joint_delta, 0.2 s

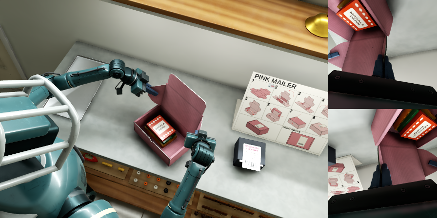R joints 33 18 -16 96 44 -75 -12, 594 -127 167, 56 51 -65, -61 79 8, 2. L joints 44 37 -39 96 60 -61 0, 590 138 169, 54 -51 -67, 63 78 -8, 2. Torso joints 422. Base. Camera 70 -401 1186, 41 37 -84, 75 -66 7

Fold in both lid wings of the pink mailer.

R436474475593324538630498 L441491492603275509691498 B500500500
